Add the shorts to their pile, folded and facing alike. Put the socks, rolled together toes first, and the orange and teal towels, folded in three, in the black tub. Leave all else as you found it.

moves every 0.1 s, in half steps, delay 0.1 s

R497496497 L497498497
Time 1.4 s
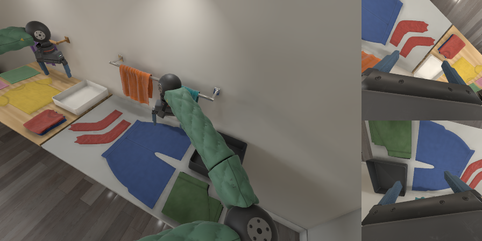C544 R497645386500600500400500506110e549610271 L345633455500600500400500506110e251596370

B501499495
B502498483
B503496467
L504496496 B505494451
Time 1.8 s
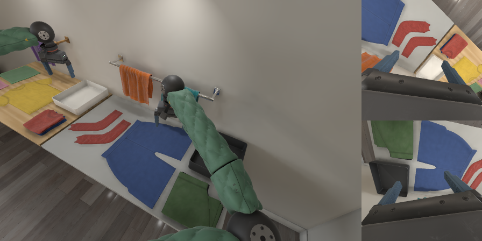C544 R502644382500600500400500509110e550610268 L352633456500600500400500509110e255596373

B507491438
B507490432
B507490428
B507491431
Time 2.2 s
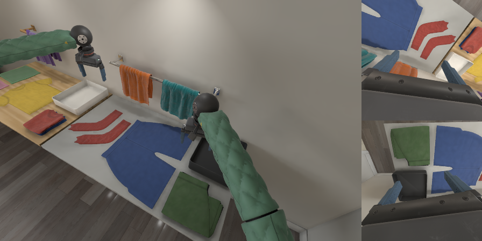C544 R533645355500600500404500527110e558610237 L399633455500600500404500527110e284596390

B506491437
B505493447
B504495464
B502497481
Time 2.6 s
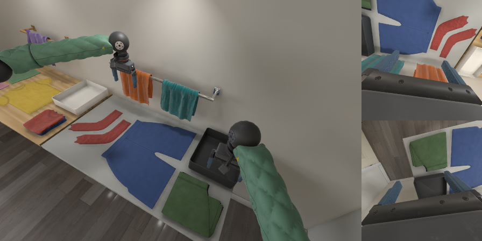C544 R555645326500600500410500543110e561610204 L439633446499600500410499543110e317596402

hold
hold
hold
hold
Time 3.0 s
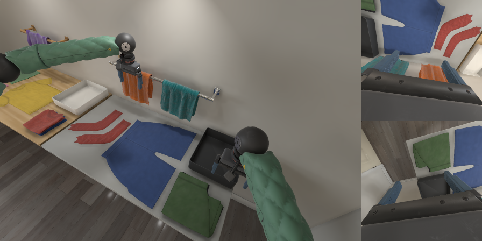C544 R557644323500600500410500545110e561610198 L444633446500600500410500545110e324596404

hold
hold
hold
hold
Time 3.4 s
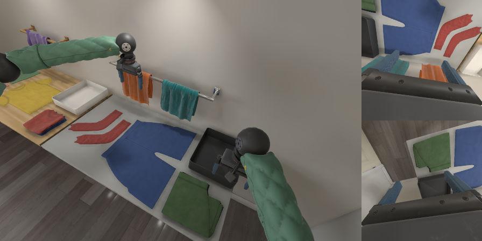C544 R558645322500600500410500545110e560610197 L445633445500600500410500545110e325596404

hold
hold
R489506500500504500500 L492508494500496500500
R480518500500510500495 L486520488500490500495
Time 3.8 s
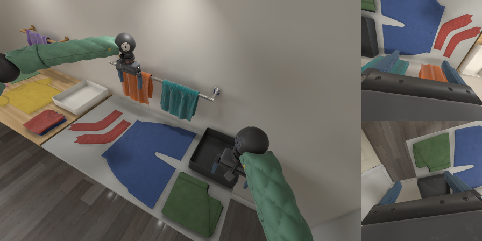C544 R557645323500600500410500545110e560610197 L444633445500600500410500544110e324596404

R467532504500518500500 L478538485500482500500
R456542506500522500490 L471548484500478500490
R445554509500528500500 L464562477500472500500
R440562510500532500496 L461570474500468500496
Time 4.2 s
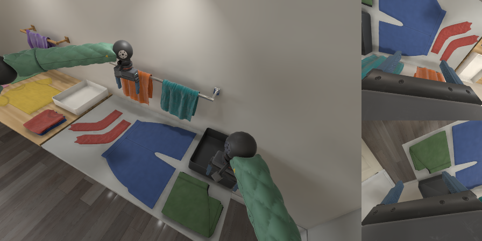C544 R550653324500600500417500556100e561612198 L440642442499600500405499532100e319600405

R439564509500532500500 L460574472499468499500
R440566507500532500495e504502530 L460574472499468499495
R439566509500534500500 L460576472500468500500e473534504
R438564510500534500496 L460574472500466500496
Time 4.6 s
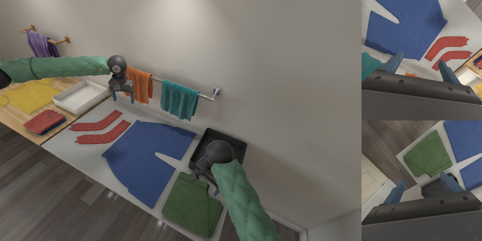C544 R538667326500600500433500574091e561613201 L432658437500600500400500509091e309607406

R438564510500532500500 L460574472500466500500
R439566509501532501495 L460576472500468500495
R439562509503532500500 L461572474500468500500
R439564509501534499496 L461574471499468499496
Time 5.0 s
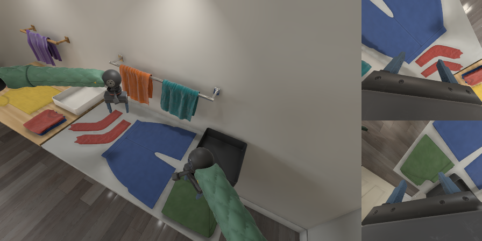C544 R526681328500600500452500588082e562615206 L424673431500600500401500485082e301613406

R439564509500532500500 L461572474500468500500e473534498
R438566510500534500495 L460576472500466500495e479532498
R439564509500532500500 L461574474500468500500
R440564510500532500496 L460574472500468500496
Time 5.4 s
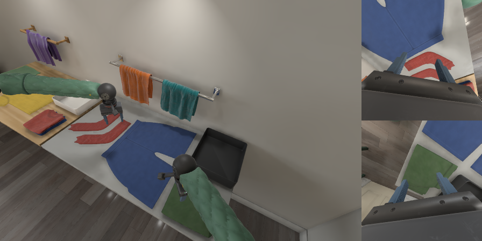C544 R514695330500600500474500597073e563618214 L417690426500600500407500462073e293619405

R439564509500532500500e502512562 L460572472500468500500
R439564509500532500495 L461572474499468499495
R439564509501534501500 L462574472499468499500
R440566510501534501495 L460576472500468500495
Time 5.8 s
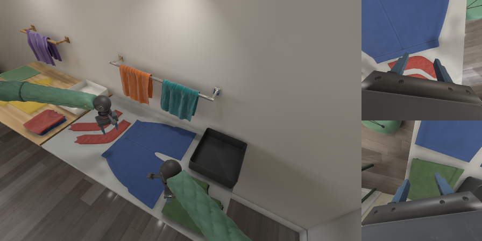C544 R502709333500600499497501600064e563620225 L409705421500600500418500442064e286626403

R440564510501534499500 L460574472500466500500
R439566509501532499496e490528576 L461574474500466500496
R439564509500532500500 L461574474500468500500e482540493
R440562510500532500497 L462572472500468500497e486532494
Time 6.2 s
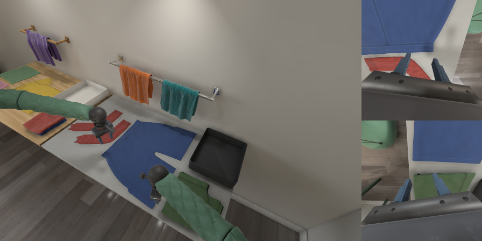C544 R490724335500600500521500598055e562626238 L401722415500600500435500424055e280634401

R446556507500530500500 L465564475501470499500
R455552505500526500500 L468558478500474500500
R465538504501520501500 L475542483500482500500
R474526502501512501500 L485528487500488500500
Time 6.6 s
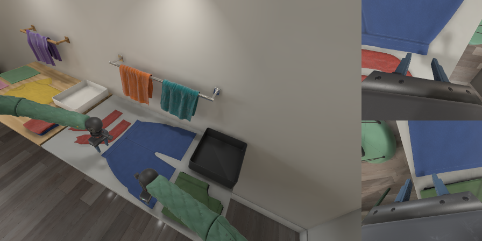C544 R479735337500600499541500591052e559634249 L394735411500600499451500413052e275640399

R486512500501508499500 L492514491500492500500
R496502499501502499497 L496502496500496500497
R499498499500500500500 L499496499500500500497
R499498499500500500497
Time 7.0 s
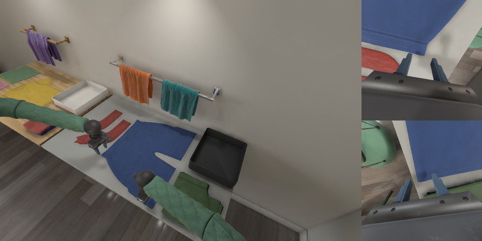C544 R477738337500600500545500589049e558636252 L393738410500600500455500410049e273642399

hold
hold
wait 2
R499494496 L500496497
L500494497
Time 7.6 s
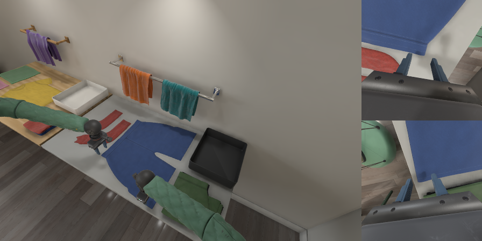C544 R477738337500600500545500589049e558636253 L393738410500600499455499411049e273642399

hold
R500498497
hold
hold
R501512499 L501514499
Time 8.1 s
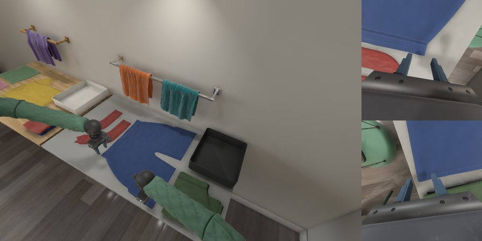C544 R477738337500600500545500589049e558636252 L393738409500600499455500411049e273642399

R506528497 L504530501501500499500
R507538496 L506538503
R507538499e496516513 L506536503
R506538497499500501500e496516513 L507536502
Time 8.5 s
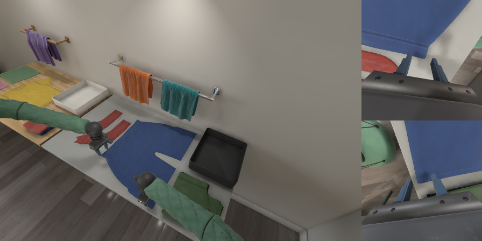C544 R478743336500600500545500589049e558639252 L394743410500600500455500411049e275645399

R506534497e494516514 L506534503
R503520497 L503520500
hold
hold
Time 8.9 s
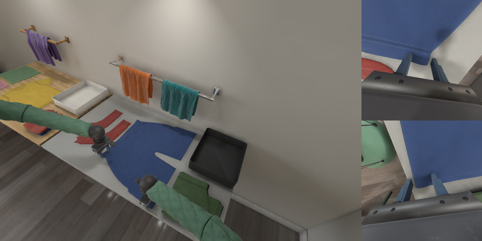C544 R479750336500600499545501589049e558641253 L395750411500600500455500411049e278648399

L499498499
hold
hold
hold
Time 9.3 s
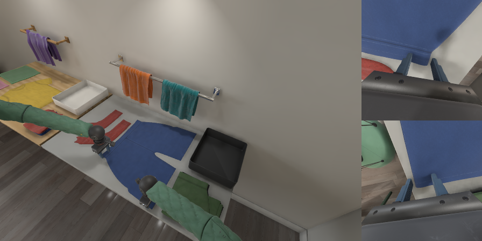C544 R479750336500600499545501589049e558641253 L395750411501600500455500411049e278648399

L499498499
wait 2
R499498499 L499498499
R499500499 L500500500
R499502499 L500502500
R500504497 L499504499
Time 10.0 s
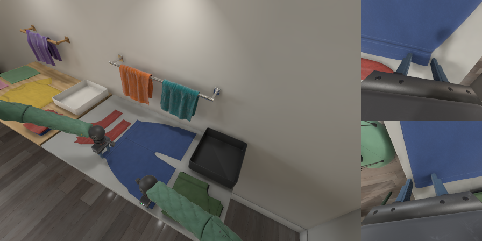C544 R479750336500600499545501589049e558641253 L395751411501600500455500411049e278648399

R500504497 L499504499
R499504499 L500504497
R499502499 L500502497
R499502499 L499502499
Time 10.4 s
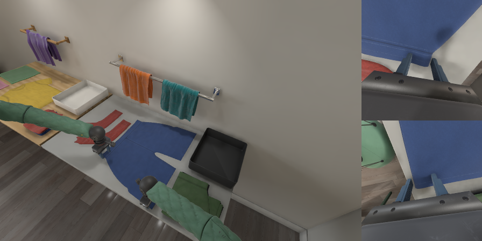C544 R479751336500600499545501589049e557642254 L395752411501600500455500411049e278649399

R499502499 L499504499
R499504499
hold
hold
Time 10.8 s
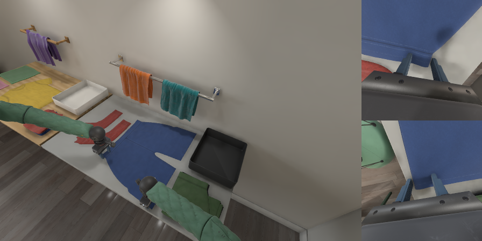C544 R479752336500600499545501589049e557643254 L395752411501600500455501411049e278649399

R499502499500500500495 L499502499500500500496
hold
L497504497
hold
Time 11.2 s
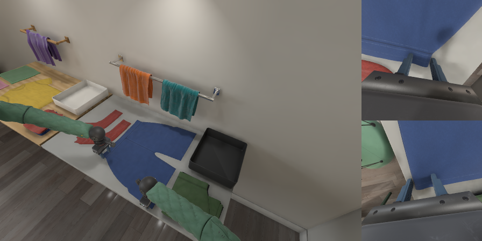C544 R479752337500600500545500589044e557643254 L395752411501600501455501411045e278649399

R499502496500500500495 L497502497499500501494
hold
R499502496499500501494 L497504497499500501495
hold
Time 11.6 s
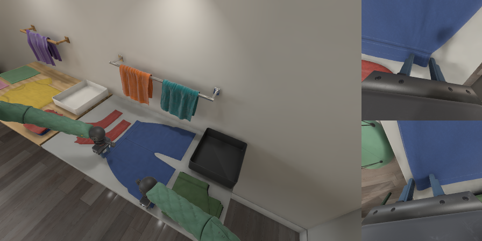C544 R479752337500600501545499589039e557643254 L395752411501600501455501411039e278649399

R500502497499500501495 L496502496499500501494
hold
R499504496499500499495 L497504497499500501495
hold
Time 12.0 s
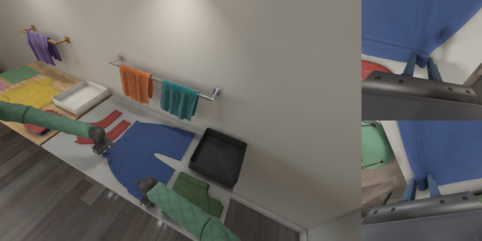C544 R479752337499600500545500589029e557643253 L395752411501600501455501411029e278649399

R499502496500500500494 L497504497499500501495
R500502497499500501500
R500502497499500501495 L499502496499500501494
hold
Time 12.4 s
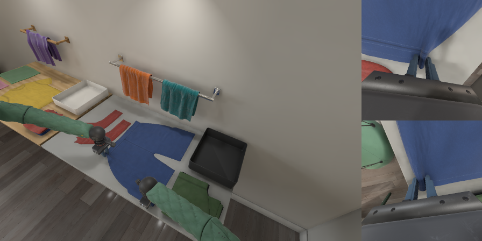C544 R479752336500600501545500589019e557643253 L395752411501600501455501411020e278649399

R499502496499500499495 L497504497500500500495
hold
R497504497500500500493 L496502496499500501497
R500502497
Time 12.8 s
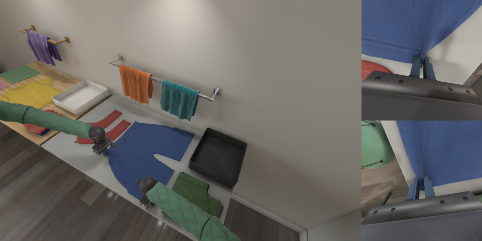C544 R479752336500600500545500589013e557643254 L395752411501600501455501411009e278649399

R500502497499500501494 L497504497
R500502497499500501494
R499504499500500500494
hold
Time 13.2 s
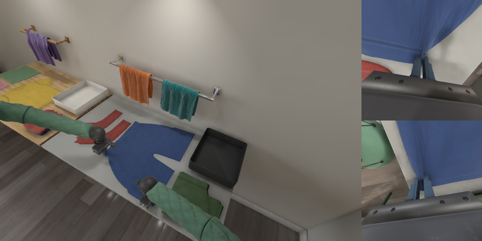C544 R479752336499600500545500589011e557643253 L395752411501600500455501411007e278649399

R499502499
hold
L497502497
hold
hold
L497504497
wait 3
L497502497
hold
L497504497500500500500
hold
hold
R500502497
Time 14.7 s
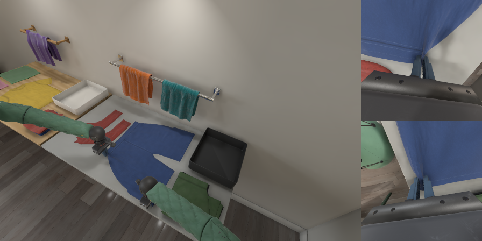C544 R479752336500600500545500589011e557643253 L395752411501600501455501411007e278649399

hold
R499502499
hold
hold
L497502497
hold
L497504497
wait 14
L497502497
hold
L497504497
hold
hold
hold
hold
hold
hold
hold
hold
hold
hold
hold
R496498493 L495500491
R492494486 L492496486
R488490476499498499500 L486490477
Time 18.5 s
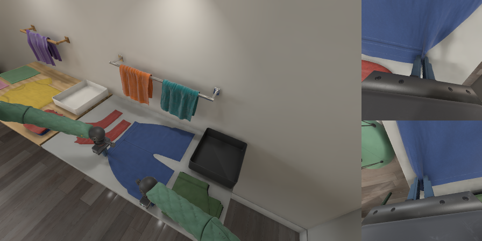C544 R479752336500600500545500589011e558643253 L395752410501600501455501411007e278649399

R485488470 L482486470499500501500
R481486463 L481484463
R480486459 L480486459500500503500
R478490457 L478490457
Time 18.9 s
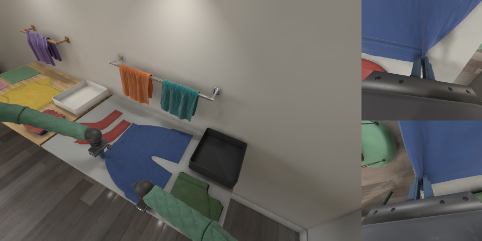C544 R476750330500600500544500590010e558643250 L392750404500600500455500411006e274648398

R478494457 L478494457499500501500
R478496457e502504493 L477496459
R477496456e503502492 L477496456
R478496457e502502493 L477496456
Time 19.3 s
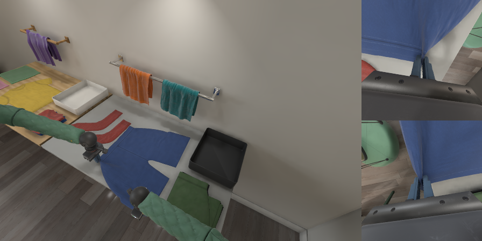C544 R471749321500600500544500590010e559643247 L387749396499600500455499411006e270648397

R477496456 L477496456
R480496456 L477496456
R478498454 L478498457e492500497
R480498459 L481496460
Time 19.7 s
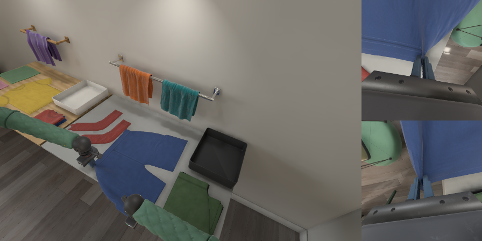C544 R467748312500600500545500590010e560644243 L383749387499600500455499411006e266649395

R482498464 L484496466
R486498471 L485498473
R489498480 L488498479
R495498489
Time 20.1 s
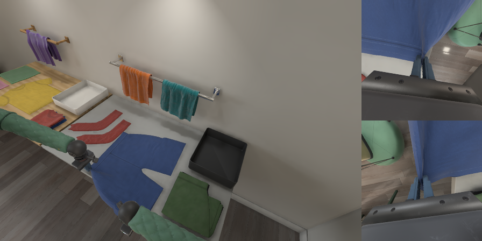C544 R464748306500600500544500590010e560646240 L380748380499600500455499411006e263649394

hold
hold
R499498499
L499498499
hold
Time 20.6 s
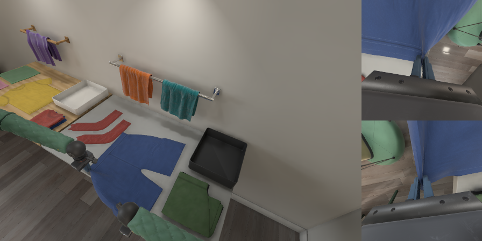C544 R463748305500600500544500590010e560646240 L379748380499600499455499411006e262649393

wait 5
R499496499
R500488500e500490508 L499492499
R501478504e503484506 L500486500
R504464510e501478507 L501478504
R507452513e501474504 L503474506
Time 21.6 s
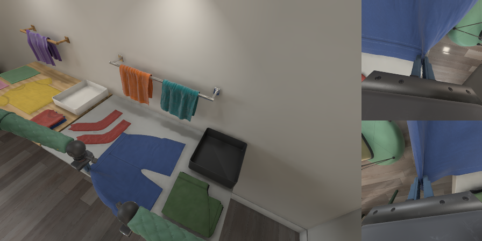C544 R464746305500600500544500590010e560644240 L380747380499600499455499411006e262648393

R510440519 L503468509
R511436523 L504464510501500499500
R512438527 L505464511
R512438530 L507464513
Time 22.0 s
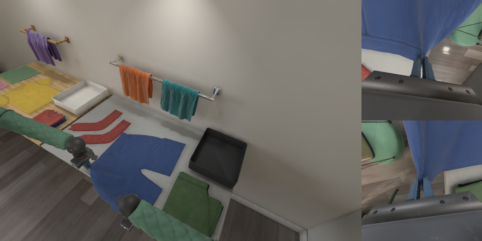C544 R466735309500600500544500590010e561638239 L380742382500600500455500411006e262646393

R515440533499498501500e501468507 L507466516
R516442534e498466513 L507468519500498500500
R518444539e500466514 L508468520
R518446541 L508470520
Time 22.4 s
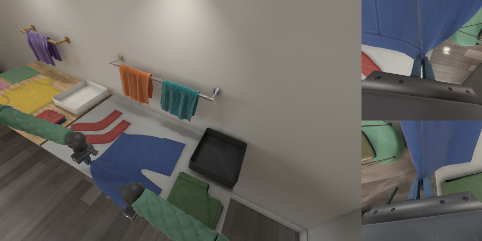C544 R469723316499600499544501590010e561632239 L382735385500600500456500410006e262642394

R520446544 L509470521e514482509
R520450544501498499500 L509470524e520482509
R520452544500498500500 L511470526
R522456546 L511474523499498501500
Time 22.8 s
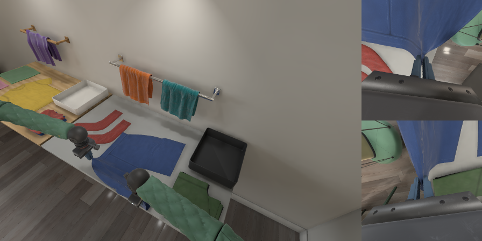C544 R472714324499600499544501590010e561625242 L384730389500600500456500410006e263639395

R522454549499500501500 L511474523494498503500
R523454550497500500500 L511474526493500504500
R523458550496498501500 L512476527494500503500
R523460550e492482532 L512476527494500503500
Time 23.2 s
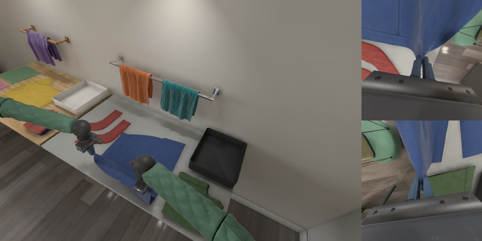C544 R478704336499600498543502590010e560621245 L387724395498600497457496410006e265637396

R524462551497500503500e491480534 L511478526493500504500
R524462551496500501500 L512478527493500504500
R523466553496498501500 L512480527494500503500
R524468554 L514482529494498503500
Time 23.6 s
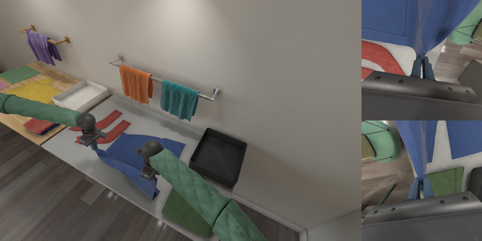C544 R483697347497600495542506591010e559617250 L389721401496600492457491410006e269636398

R526470556497500503500 L512484530493498504500
R526472556497500503500 L514484529493500504500
R527474557496500501500 L514484529493500504500e538496513
R527476557496498501500e482492553 L514486529493500504500e538496513
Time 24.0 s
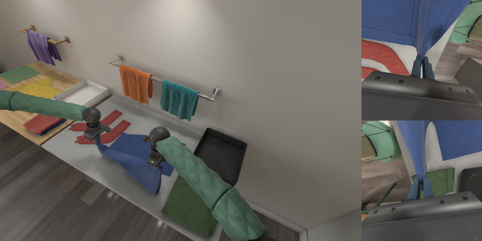C544 R488691359496600492541509591010e557616257 L392718408493599487458485411006e273635399

R526480558e481494555 L512488530493500504500e537500512
R526486558497500500500e481500555 L512492530493500504500e539504512
R524496557496500501500e479506556 L512496530493498504500
R524504557497498503500 L512500530493500504500
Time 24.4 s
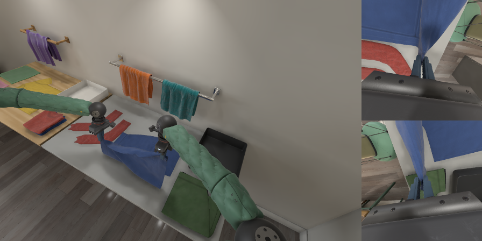C544 R493688370495599489540512591010e554614265 L395716414491598482458480411006e279633401

R524512557497498503500 L514504529493500504500
R523518558496500501500 L515506530493500504500
R523522558496500501500 L512508530493498504500
R520524556496500501500 L512510530493500504500
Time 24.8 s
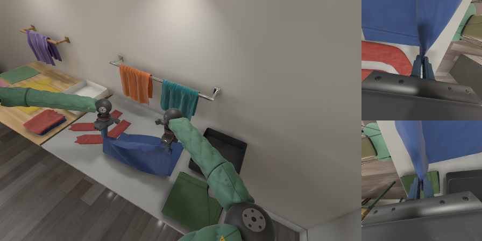C544 R499690384493599485540516590010e550616275 L398717421488596476460473413006e285635403

R520526556497498503500 L511510528493500504500
R522528554497498503500 L512512527493500504500
R520532550496500501500e462524567 L512514527493498504500
R520532550496500501500 L514516526491500505500
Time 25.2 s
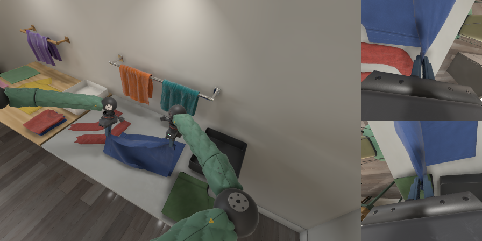C544 R504696396491598482538520590010e545620285 L401720428485594470461467414006e292637404

R520536550496498501500 L512516524491500505500
R520540547497498503500 L509518524491500505500
R517542547497500503500 L509520524491500505500
R519540546496500501500 L511520523493500504500
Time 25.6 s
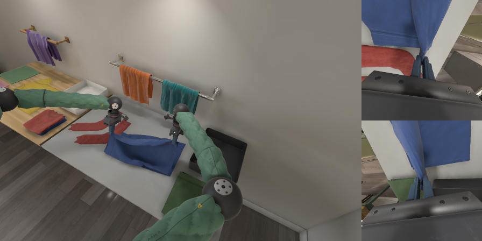C544 R508705407489597478537524590010e538624296 L403724433482592464462460416006e300640405

R516542543496498501500 L512520521493500504500
R516544543496498501500 L509522521491498505500
R516548540496500501500 L508524520490498504500
R516548537496500501500 L508524520491500505500
